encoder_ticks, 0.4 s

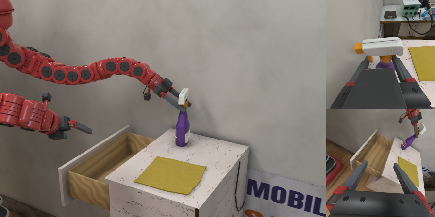R joints 40 28 -20 4 52 -33 74, 674 -16 1036, -6 82 -57, 91 28 30, 80. L joints 48 22 -17 11 -2 -19 -14, 853 430 1016, 83 12 -55, 15 -99 1, 61. Torso joints 682. Camera 1496 -916 1590, -45 81 -36, 87 49 1
2500,2365,1822,2092,2639,1668,2889,80,2592,2295,1850,2170,2024,1836,1889,61,682

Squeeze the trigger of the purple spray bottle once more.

2500,2365,1822,2092,2639,1668,2889,80,2591,2293,1849,2172,2023,1837,1887,46,682
